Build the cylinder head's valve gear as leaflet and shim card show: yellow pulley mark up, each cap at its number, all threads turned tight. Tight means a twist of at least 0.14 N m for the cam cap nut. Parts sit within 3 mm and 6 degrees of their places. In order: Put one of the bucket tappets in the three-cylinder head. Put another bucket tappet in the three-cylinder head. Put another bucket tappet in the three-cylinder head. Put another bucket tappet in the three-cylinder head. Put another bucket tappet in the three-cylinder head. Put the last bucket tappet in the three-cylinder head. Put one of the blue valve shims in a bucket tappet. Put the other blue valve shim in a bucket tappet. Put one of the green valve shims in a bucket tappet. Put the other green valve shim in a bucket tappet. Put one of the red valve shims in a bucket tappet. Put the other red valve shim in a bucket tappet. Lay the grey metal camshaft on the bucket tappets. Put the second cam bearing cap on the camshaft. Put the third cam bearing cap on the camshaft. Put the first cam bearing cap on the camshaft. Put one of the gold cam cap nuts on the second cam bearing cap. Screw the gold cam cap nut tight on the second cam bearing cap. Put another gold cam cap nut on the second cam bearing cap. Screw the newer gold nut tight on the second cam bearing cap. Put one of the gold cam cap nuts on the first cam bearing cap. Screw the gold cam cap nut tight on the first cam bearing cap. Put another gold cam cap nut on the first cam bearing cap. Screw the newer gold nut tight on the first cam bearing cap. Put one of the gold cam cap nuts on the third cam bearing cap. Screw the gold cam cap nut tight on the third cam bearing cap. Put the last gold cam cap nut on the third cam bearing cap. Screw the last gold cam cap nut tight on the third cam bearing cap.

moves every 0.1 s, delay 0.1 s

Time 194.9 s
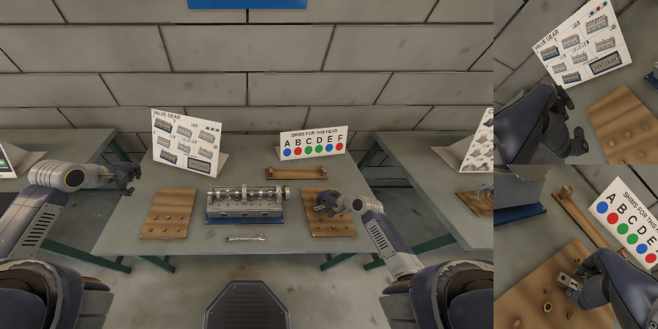C549 R586678340499600500469500595004t515533624i516561625m507543572r490540563l479539557e601618239 L399625333500600500502500400020t517478606i517428608m506457574r490460566l478461560e381594233 E500549

R502482500501501500500m500500497r500500497
R503483501501502500500t502514496m500500497r500500497l500500498
R504488502500506500500m500500497r500500497l500500498
R504494502500510500500
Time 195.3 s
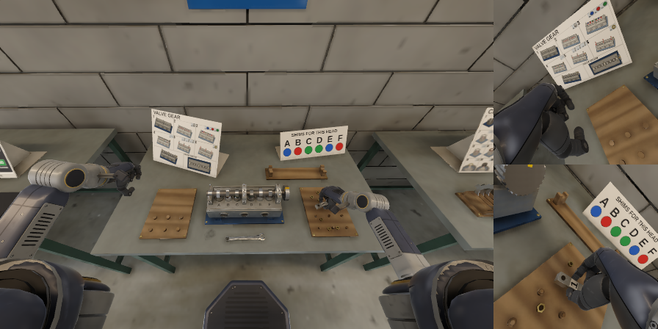C549 R587671340500600501472499596004t515533624i515561625m507544568r490540560l479539554e602616238 L399625333500600500502500400020t517478606i517428608m506457574r490460566l478461560e381594233 E500549

R504498502500515500500m500500497r500501498l500501498
R505498503500518500500
R505498504500518500500e489509502
R506499504500518500500m500501498r499501499l500501499
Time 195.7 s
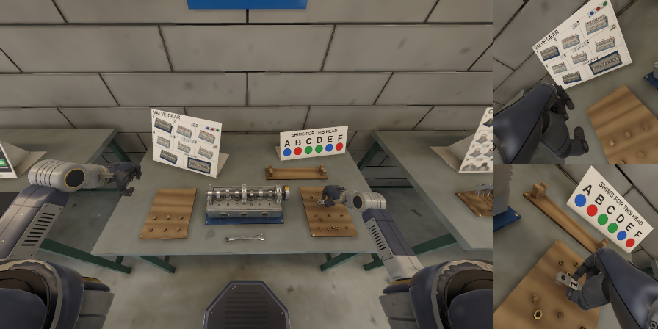C549 R589670342499600500495500600004t515533624i515561625m507544565r491541557l479540552e598620238 L399625333500600500502500400020t517478606i517428608m506457574r490460566l478461560e381594233 E500549

R507499504500519500500
R507500504500519500500
R507500504500519499500r500502499l500501499
R507500504500519499500
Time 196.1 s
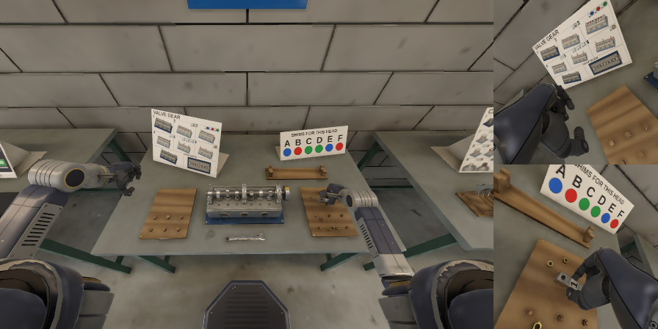C549 R592670344499600500523500597005t515533624i515561625m507545563r490541557l478541551e592624240 L399625333500600500502500400020t517478606i517428608m506457574r490460566l478461560e381594233 E500549

R507499504500518500500
R507499504500518500500
R507500505500519500500e497501513
R507500505500519500500e500499515
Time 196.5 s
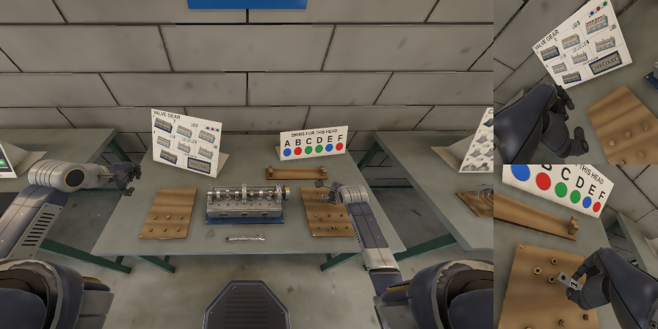C549 R595669346499600500550500587005t515533624i515561625m507545563r490543556l478542551e587627244 L399625333500600500502500400020t517478606i517428608m506457574r490460566l478461560e381594233 E500549

R508499504500519499500e500499516
R507499504500518499500e500498516
R507500504500518500500e501497518
R507500504500519500500e502497519
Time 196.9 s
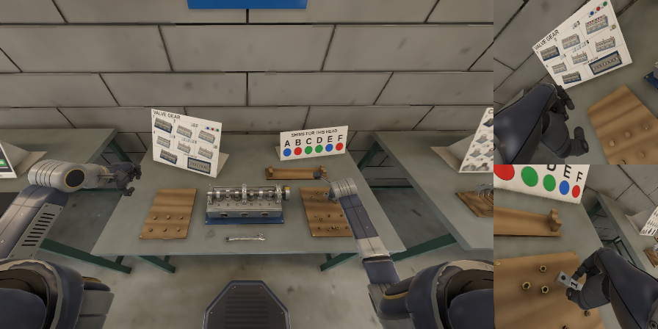C549 R598670349500600500572500569005t515533624i515561625m507545563r490543556l478542551e587626250 L399625333500600500502500400020t517478606i517428608m506457574r490460566l478461560e381594233 E500549

R506500503500519500500e501496519
R505501503500517500500
R504502502500513500500
R503503501500509500500
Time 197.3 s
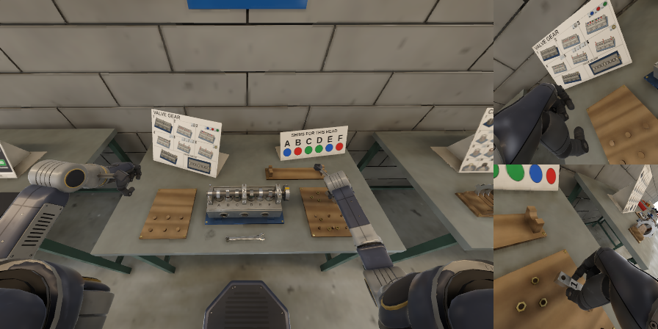C549 R601670350500600500588500548005t515533624i515561625m507545563r490543556l478542551e587625258 L399625333500600500502500400020t517478606i517428608m506457574r490460566l478461560e381594233 E500549

R503510501
R503517500
R501518499
R500513499
